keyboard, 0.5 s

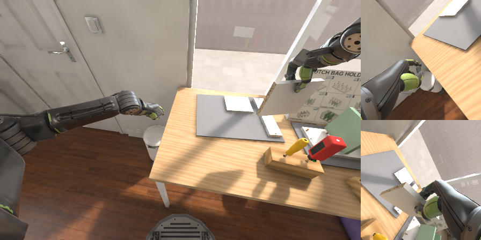R 389 257 396, 30 95 3, -9 0 100, 11, tips 15 30 124, 24 56 126, 6 56 125, -10 42 56, -22 42 51. L -125 480 433, 0 100 0, -34 0 -94, 0, tips 32 -78 94, 29 -110 121, 5 -40 64, -10 -37 59, -22 -37 55. Base. Head 0 47. Camera 607, 0 74 68, 100 0 0

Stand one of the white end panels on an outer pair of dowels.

R> d62 r31 s31 e20 x11
